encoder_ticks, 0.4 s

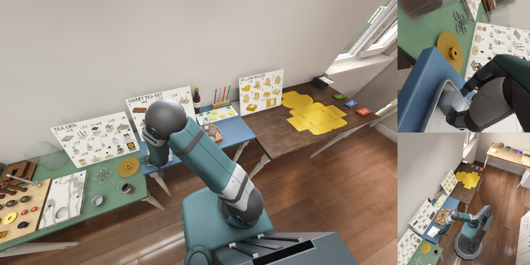R joints -45 43 124 -31 -41, 436 357 35, 46 -11 -88, 23 97 0, 16, tips 15 26 125, 15 70 126, 7 43 74. Torso joints 674. Base. Head -13 53. Camera 12 156 798, 59 -14 -80, -23 -97 0
1539,2534,3454,1691,1576,16,15,26,125,15,70,126,7,43,74,674,0,0,2048,1897,2648

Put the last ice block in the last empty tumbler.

1539,2507,3463,1709,1576,0,15,34,124,15,63,125,7,43,71,674,0,0,2048,1897,2648
